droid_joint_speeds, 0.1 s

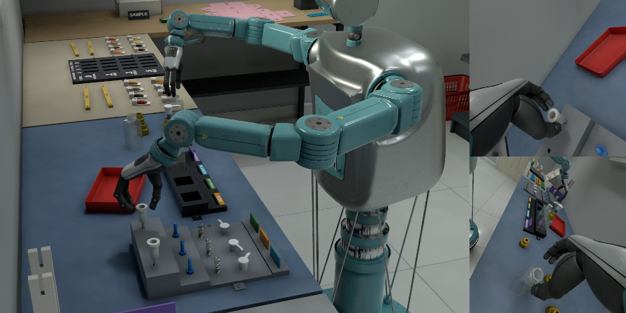R joints 86 79 -67 76 118 -82 -63, 478 -481 141, 0 0 -100, 51 86 0, 56, tips 15 12 124, 24 82 125, 7 83 125. L joints 98 31 -83 60 80 -58 10, 704 214 125, 0 0 -100, -94 34 0, 35, tips 15 -22 124, 24 -72 125, 7 -72 125. Torso joints 258. Base. Camera 861 1461 839, -26 -86 -43, -96 29 0

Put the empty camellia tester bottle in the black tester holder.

[0.00, 0.00, 0.00, -0.01, 0.00, 0.00, 0.00, 0.41, 0.000, 0.000, 0.000, 0.000, 0.000, 0.000, 0.000, 0.000, 0.000, 0.00, -0.01, 0.00, -0.01, 0.00, 0.00, 0.00, 0.64, 0.000, 0.000, 0.000, 0.000, 0.000, 0.000, 0.000, 0.000, 0.000, 0.000, 0.000, 0.000, 0.00]
